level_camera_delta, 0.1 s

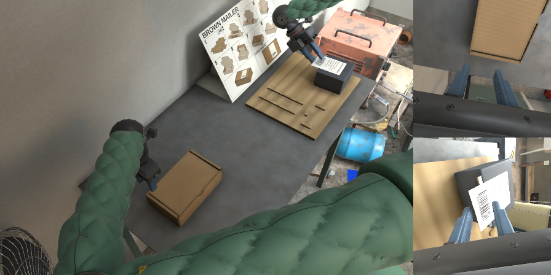R 379 942 1108, 63 64 -43, 53 -77 -36, 34. L -223 878 528, 3 100 -2, 78 -3 -62, 40. Camera 1041, -5 79 61, 100 6 0

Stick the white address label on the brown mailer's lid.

R500501499500500500496 L500500500
